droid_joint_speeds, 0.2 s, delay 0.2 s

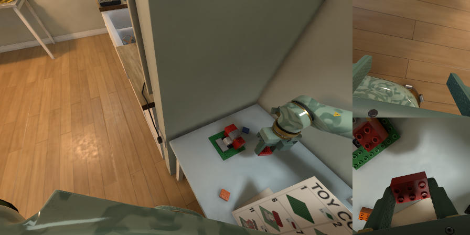R joints 84 58 -101 110 -128 91 14, 403 -290 860, -10 -3 -99, 23 -97 0, 47. L joints -38 2 -1 74 -10 -52 -21, -59 315 513, -20 30 -93, 84 55 0, 110. Torso joints 334. Base. Camera 140 12 1361, 58 10 -81, 16 -99 0

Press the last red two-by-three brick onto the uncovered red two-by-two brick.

[0.02, -0.46, -0.04, -0.42, 0.10, -0.01, -0.52, 0.65, 0.00, 0.00, 0.00, 0.00, 0.00, 0.00, 0.00, 0.00, 0.000, 0.000, 0.000, 0.00]
